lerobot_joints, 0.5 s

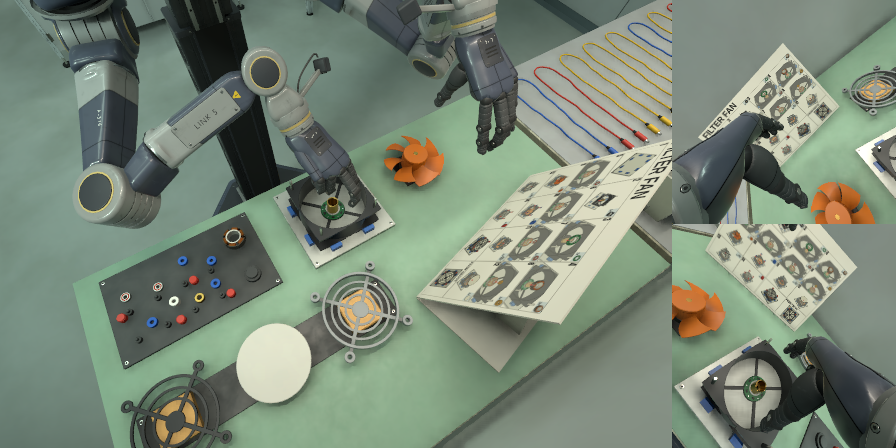R joints 14 73 -73 108 44 -95 61, 442 38 115, 0 0 -100, 94 34 0, 96, tips 15 -12 123, 23 106 124, 6 106 125, -10 40 66, -21 39 60. L joints 34 71 -32 98 42 -115 23, 527 244 241, 0 0 -100, -100 0 0, 96, tips 15 12 123, 21 -106 124, 4 -106 125, -13 -107 122, -28 -104 102. Torso joints 550. Base. Camera 785 -153 680, -40 24 -88, 51 86 0
{"right_j1.pos": 13.7, "right_j2.pos": 73.2, "right_j3.pos": -72.8, "right_j4.pos": 107.5, "right_j5.pos": 43.9, "right_j6.pos": -94.6, "right_j7.pos": 61.4, "right_grip.pos": 100, "right_thumb_x.pos": 14.8, "right_thumb_y.pos": -12.3, "right_thumb_z.pos": 122.8, "right_index_x.pos": 23.3, "right_index_y.pos": 105.6, "right_index_z.pos": 123.8, "right_middle_x.pos": 6.0, "right_middle_y.pos": 106.3, "right_middle_z.pos": 125.0, "right_ring_x.pos": -9.7, "right_ring_y.pos": 39.9, "right_ring_z.pos": 66.0, "right_little_x.pos": -21.5, "right_little_y.pos": 39.0, "right_little_z.pos": 59.7, "left_j1.pos": 34.0, "left_j2.pos": 71.4, "left_j3.pos": -31.7, "left_j4.pos": 98.0, "left_j5.pos": 41.7, "left_j6.pos": -115.4, "left_j7.pos": 23.2, "left_grip.pos": 100, "left_thumb_x.pos": 15.1, "left_thumb_y.pos": 12.0, "left_thumb_z.pos": 123.1, "left_index_x.pos": 21.1, "left_index_y.pos": -105.7, "left_index_z.pos": 124.2, "left_middle_x.pos": 4.0, "left_middle_y.pos": -106.2, "left_middle_z.pos": 125.3, "left_ring_x.pos": -12.5, "left_ring_y.pos": -106.9, "left_ring_z.pos": 121.5, "left_little_x.pos": -28.1, "left_little_y.pos": -104.4, "left_little_z.pos": 102.2, "t1.pos": 549.9, "forward.pos": 0.0, "left.pos": 0.0, "turn_left.pos": 0.0}

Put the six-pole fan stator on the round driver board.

{"right_j1.pos": 24.0, "right_j2.pos": 71.6, "right_j3.pos": -71.0, "right_j4.pos": 114.0, "right_j5.pos": 48.9, "right_j6.pos": -92.3, "right_j7.pos": 51.1, "right_grip.pos": 72, "right_thumb_x.pos": 14.9, "right_thumb_y.pos": 7.4, "right_thumb_z.pos": 124.0, "right_index_x.pos": 23.3, "right_index_y.pos": 86.5, "right_index_z.pos": 124.9, "right_middle_x.pos": 5.9, "right_middle_y.pos": 90.6, "right_middle_z.pos": 125.0, "right_ring_x.pos": -9.7, "right_ring_y.pos": 39.9, "right_ring_z.pos": 66.1, "right_little_x.pos": -21.2, "right_little_y.pos": 38.8, "right_little_z.pos": 59.1, "left_j1.pos": 33.9, "left_j2.pos": 71.5, "left_j3.pos": -31.7, "left_j4.pos": 98.0, "left_j5.pos": 41.7, "left_j6.pos": -115.5, "left_j7.pos": 23.3, "left_grip.pos": 100, "left_thumb_x.pos": 15.1, "left_thumb_y.pos": 12.0, "left_thumb_z.pos": 123.1, "left_index_x.pos": 21.1, "left_index_y.pos": -105.7, "left_index_z.pos": 124.2, "left_middle_x.pos": 4.0, "left_middle_y.pos": -106.2, "left_middle_z.pos": 125.3, "left_ring_x.pos": -12.5, "left_ring_y.pos": -106.9, "left_ring_z.pos": 121.5, "left_little_x.pos": -28.1, "left_little_y.pos": -104.4, "left_little_z.pos": 102.2, "t1.pos": 549.9, "forward.pos": -0.1, "left.pos": 0.0, "turn_left.pos": 0.0}
